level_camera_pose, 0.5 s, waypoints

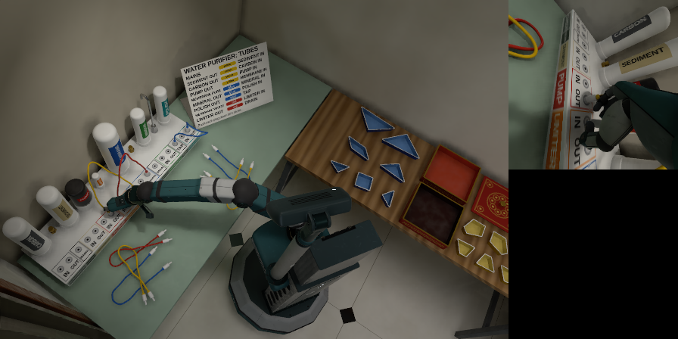R -372 1515 575, -15 94 31, -95 -5 -31, 14, tips 17 26 106, 17 68 108, 6 44 75. Base. Camera 1580, 10 89 45, 99 -11 0
R407879394485594531405495469014t500500500i500500500m500500500 B500500500

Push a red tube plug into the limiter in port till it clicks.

R411872391485594531405495469022t500499501i497514501m500499500
